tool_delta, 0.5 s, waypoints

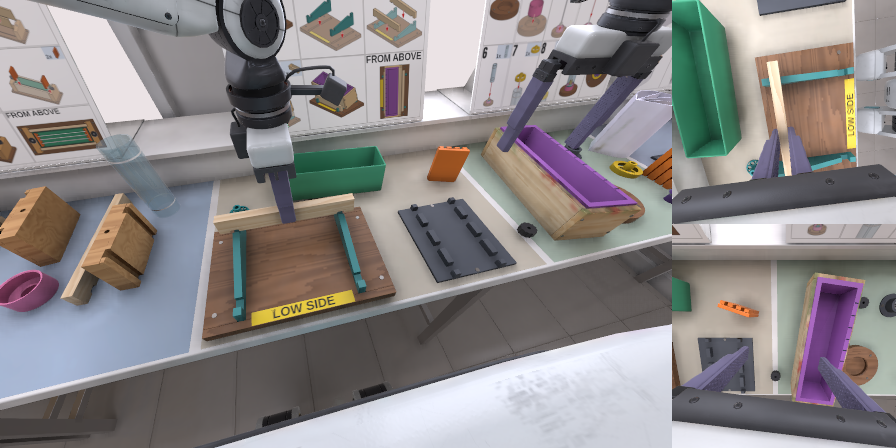R 383 237 400, 0 100 0, 100 0 9, 128. L -86 300 282, 0 100 0, 24 0 -97, 15. Base. Head -13 50. Camera 379, 0 77 64, 100 0 0

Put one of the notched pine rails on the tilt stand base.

L500498507500500500485 B500500500 E501500
